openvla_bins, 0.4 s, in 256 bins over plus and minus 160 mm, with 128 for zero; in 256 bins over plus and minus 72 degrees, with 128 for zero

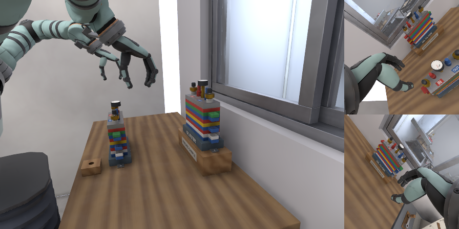R -84 -79 522, 5 96 29, 90 -17 40, 33, tips 13 16 105, 20 62 105, 6 62 106. L -239 -151 832, 5 96 28, -97 11 -21, 46, tips 13 -10 104, 20 -69 105, 5 -69 106. Base. Camera 1180, -5 -96 -28

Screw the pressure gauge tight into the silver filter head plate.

128 128 128 128 128 128 103 128 128 128 128 128 128 128 128 128 124 118 139 128 128 128 146 128 128 128 128 128 128 128 128 128 128 128 128
